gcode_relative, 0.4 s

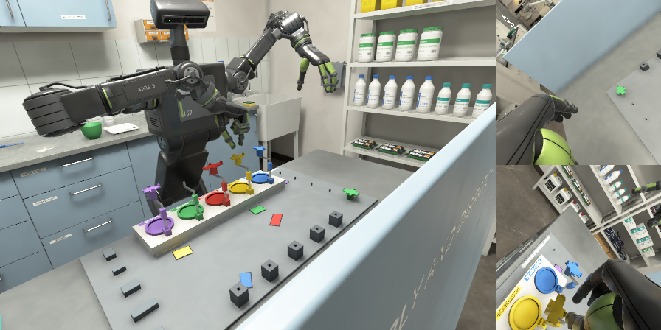R 380 -58 186, 28 0 -96, 0 100 0, 4, tips 15 33 124, 16 61 125, 7 44 74, -10 40 67, -22 39 60. L 414 258 300, 0 0 -100, -100 0 0, 96, tips 15 12 123, 21 -106 124, 4 -106 125, -13 -107 122, -28 -104 102. Base. Camera 961 -512 423, -70 59 -39, 66 75 -6

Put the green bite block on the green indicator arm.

T1 G91 G1 X22.9 Y19.8 Z5.8 A0.2 B-1.1 C0.0 S30.8
T1 M100 (thumb) 0.2 -18.0 0.0
T1 M100 (index) -0.5 17.2 -0.8
T2 G91 G1 X-0.1 Y-0.5 Z0.1
